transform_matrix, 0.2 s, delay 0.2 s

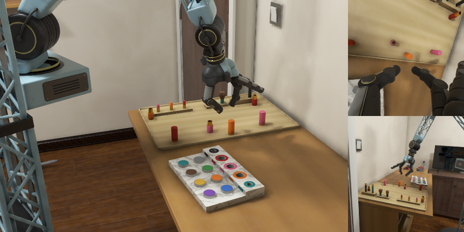R 581 -287 139, 29 3 -96, 92 -27 27, 28, tips 0 -27 176, 30 125 157, 0 25 179, -30 125 157. Camera -374 -1220 690, 56 72 -41, 78 -63 -4
matrix: 0.245 0.925 0.291 0.581 0.963 -0.267 0.035 -0.287 0.110 0.272 -0.956 0.139; gripper: 0.028; thumb: 0.000 -0.027 0.176; index: 0.030 0.125 0.157; middle: 0.000 0.025 0.179; ring: -0.030 0.125 0.157

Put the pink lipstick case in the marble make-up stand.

matrix: -0.008 0.980 0.200 0.581 0.998 -0.004 0.059 -0.253 0.059 0.200 -0.978 0.138; index: 0.030 0.126 0.156; ring: -0.030 0.125 0.156
